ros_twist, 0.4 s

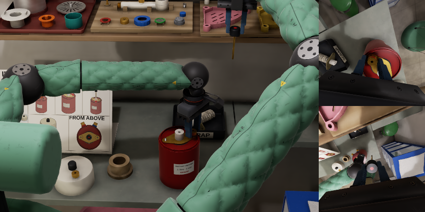R 879 -375 526, 0 1 -100, 0 -100 -1, 30. L 805 -264 189, 0 1 -100, -87 49 0, 34. Camera -481 -396 1182, 81 15 -57, 17 -98 -2

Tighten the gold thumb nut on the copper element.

right_twist: {linear: {x: -0.001, y: 0.001, z: 0.001}, angular: {x: 0.00, y: 0.00, z: 0.00}}
right_gripper: {position: 0.000}
left_twist: {linear: {x: 0.000, y: -0.002, z: -0.001}, angular: {x: 0.00, y: 0.00, z: 0.10}}
left_gripper: {position: 0.000}
